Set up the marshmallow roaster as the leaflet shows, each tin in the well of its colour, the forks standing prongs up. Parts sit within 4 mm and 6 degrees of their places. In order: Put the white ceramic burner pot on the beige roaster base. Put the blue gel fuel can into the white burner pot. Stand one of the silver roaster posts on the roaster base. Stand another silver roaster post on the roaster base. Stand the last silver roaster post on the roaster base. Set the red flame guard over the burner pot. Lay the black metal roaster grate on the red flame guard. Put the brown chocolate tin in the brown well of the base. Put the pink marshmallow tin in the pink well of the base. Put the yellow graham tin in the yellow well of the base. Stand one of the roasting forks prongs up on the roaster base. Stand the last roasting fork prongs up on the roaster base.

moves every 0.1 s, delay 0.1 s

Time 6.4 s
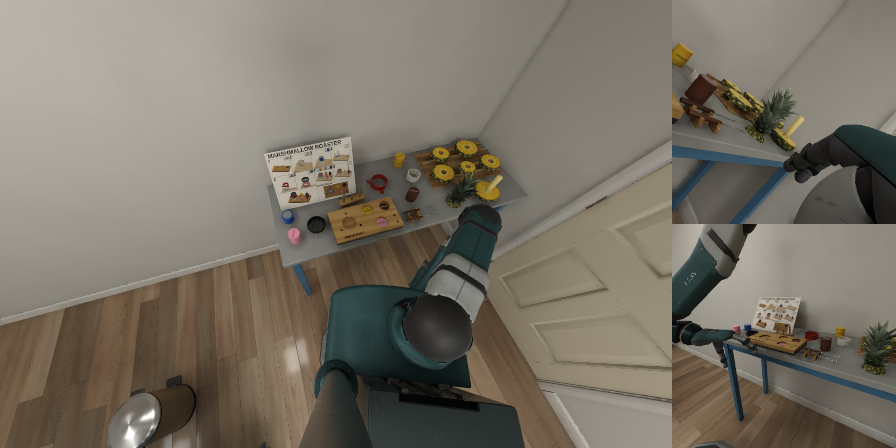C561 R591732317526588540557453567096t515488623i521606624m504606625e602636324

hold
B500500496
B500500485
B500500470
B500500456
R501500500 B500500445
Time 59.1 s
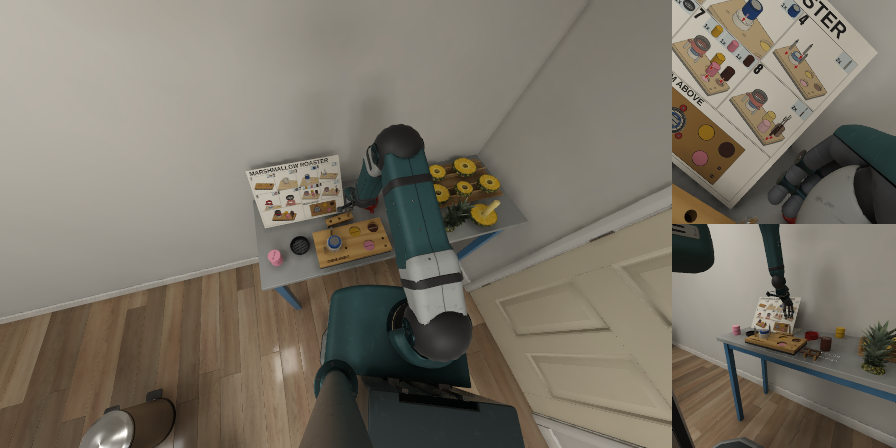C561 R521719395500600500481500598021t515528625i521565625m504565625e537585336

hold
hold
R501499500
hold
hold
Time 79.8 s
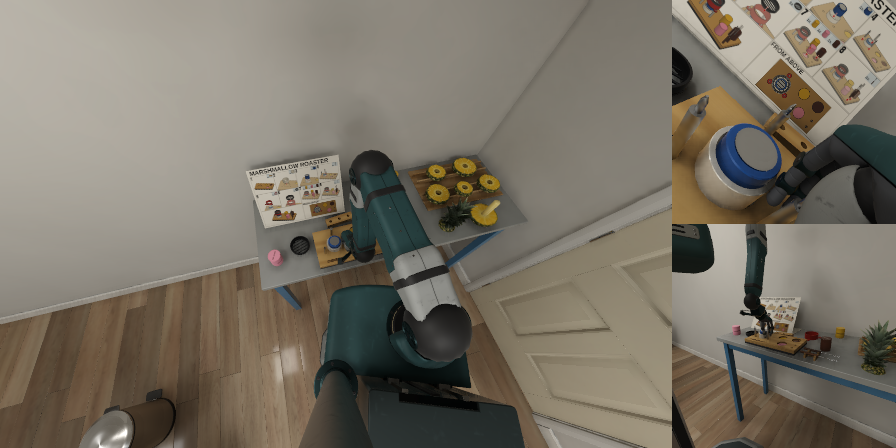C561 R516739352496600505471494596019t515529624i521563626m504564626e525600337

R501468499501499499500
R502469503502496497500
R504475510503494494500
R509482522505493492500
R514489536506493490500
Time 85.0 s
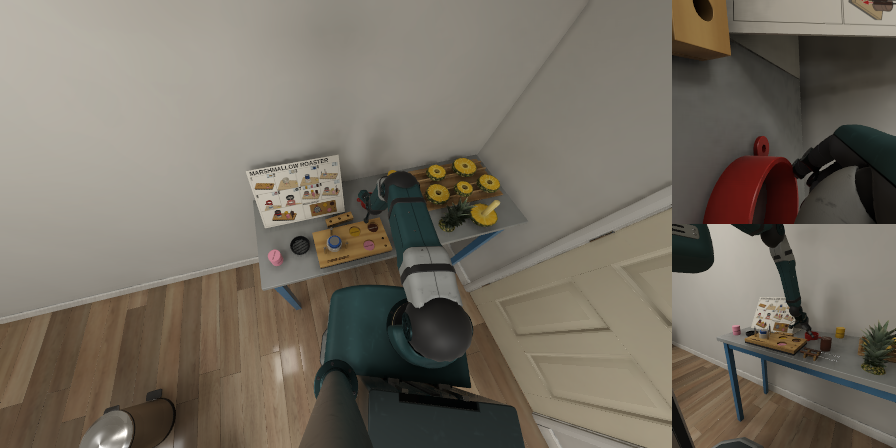C561 R549748422545581538435500576064t514493624i515600625m506544571e548625343

R501500501494508508500t501515502m500500497
R501500502493510510500
R502500502492512511500t502515502m500500497
R502500502493513512500
R502500501494514512500
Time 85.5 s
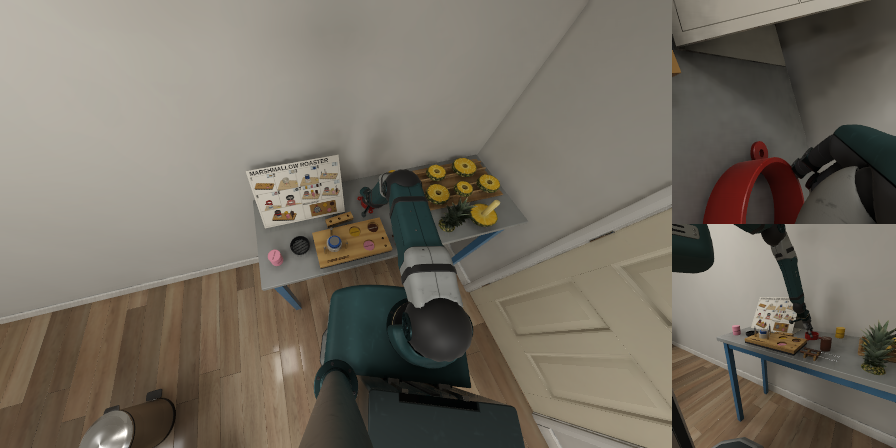C561 R549749422534592519452500588063t514494624i515600625m506544566e549623343

R502500501495514511500m500500497
R502500501495514511500
R502500501496514511500
R502500501497515511500
R502500501498515511500
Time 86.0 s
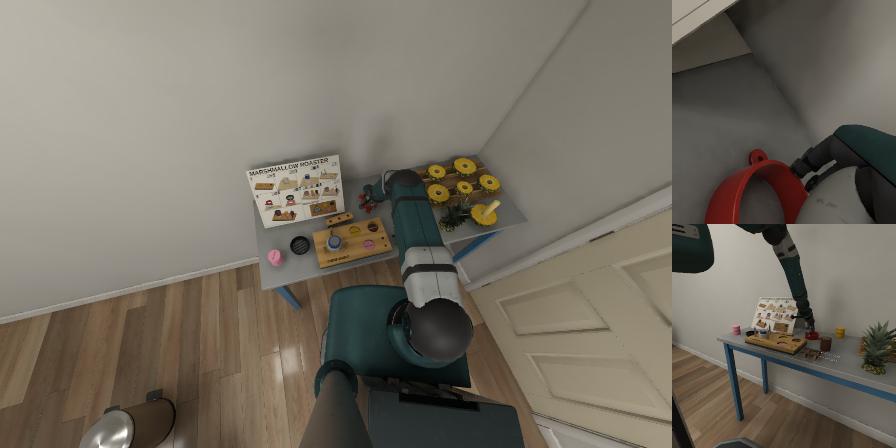C561 R549749422517598504477500597063t514495624i515601625m506544563e551623343

R502500500498515511500
R501501500499515511500
R501501500500515511500
R502501500500515511500
R502501500500515511500t503514502m500501499
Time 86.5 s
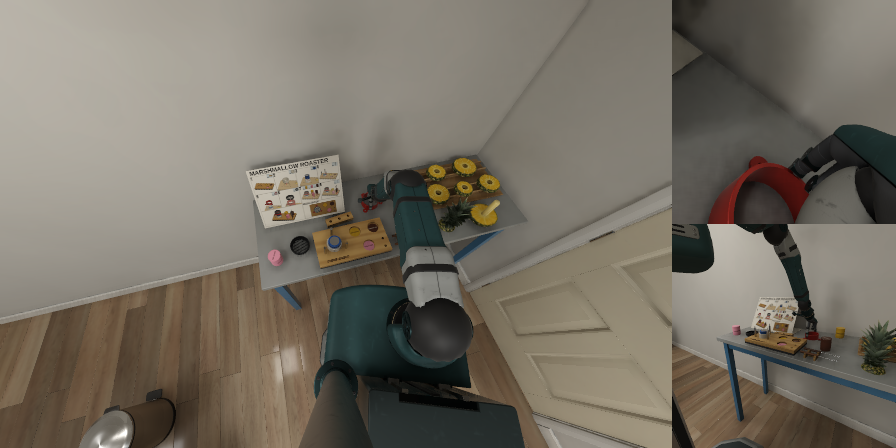C561 R548749422497600500505500600062t514495624i515601625m506544563e552624343

R502501499501515511500
R502501499502515511500
R502501499503515511500
R502501499503514511500
R502502498504514511500
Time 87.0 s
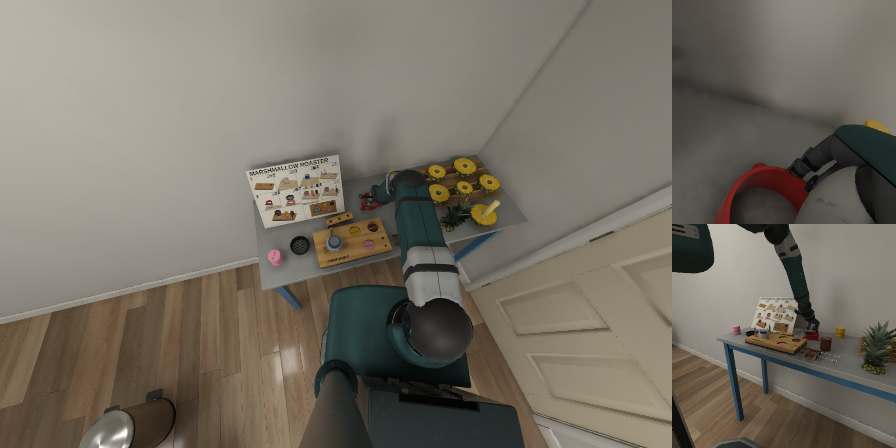C561 R548749422478597508532500595062t516495625i515601625m506545562e553624343

R501502498505514511500
R501502498505514511500
R501502498506513511500
R501502498507513511500t499513502
R501503498507512511500
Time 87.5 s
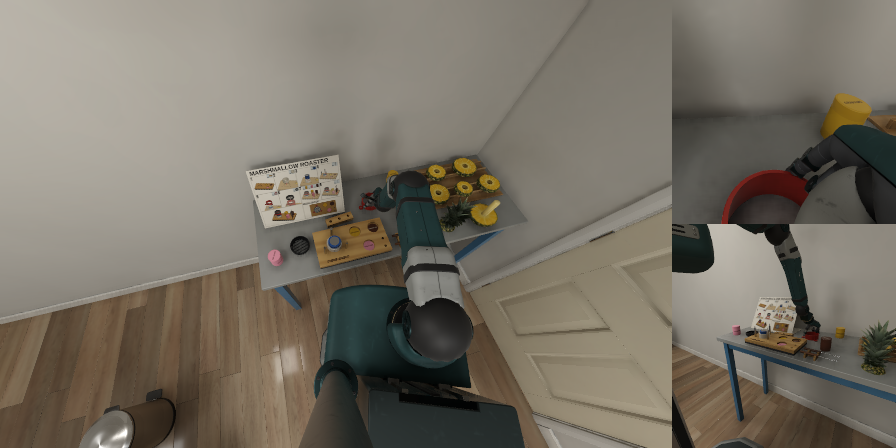C561 R548748422462589525555500584062t516496625i516600625m506545562e554625343

R501503499507510510500
R500502499506507507500
R500502499503504504500
R500502499501502502500
Rt502513502
